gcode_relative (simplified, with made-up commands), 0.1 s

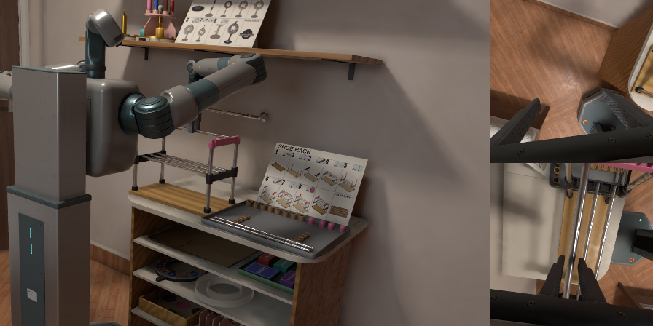R 571 -21 306, 0 -1 -100, -100 5 0, 28. L 419 481 260, 0 0 -100, 39 -92 0, 128. Base. Camera -956 -1132 602, 85 47 -22, 50 -86 8

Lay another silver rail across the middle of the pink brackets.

T1 G91 G1 X-5.2 Y-11.5 Z7.1
